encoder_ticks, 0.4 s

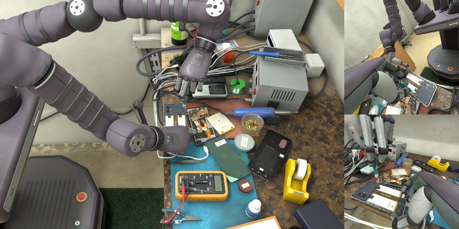R joints -42 49 -32 116 -33 -26 65, 637 15 796, 5 50 -86, 100 1 6, 38, tips 16 5 134, 15 81 134, 7 35 80, -9 32 70, -22 32 62. L joints 2 68 35 29 -10 104 -99, 673 114 885, -8 -7 -99, 49 87 -10, 3, tips 15 -33 139, 24 -49 140, 7 -54 141, -9 -29 61, -22 -33 54. Torso joints 422. Camera 605 -506 1549, 3 63 -78, 100 -4 1
1576,2600,1683,3372,1673,1747,2787,38,16,5,134,15,81,134,7,35,80,-9,32,70,-22,32,62,2074,2819,2441,2380,1939,3236,926,3,15,-33,139,24,-49,140,7,-54,141,-9,-29,61,-22,-33,54,422

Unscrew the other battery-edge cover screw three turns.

1574,2603,1682,3372,1677,1745,2785,23,14,8,134,14,78,134,7,35,80,-9,32,69,-22,32,62,2070,2831,2445,2357,1932,3247,923,0,16,-41,137,23,-46,138,6,-48,138,-9,-29,61,-22,-33,55,422
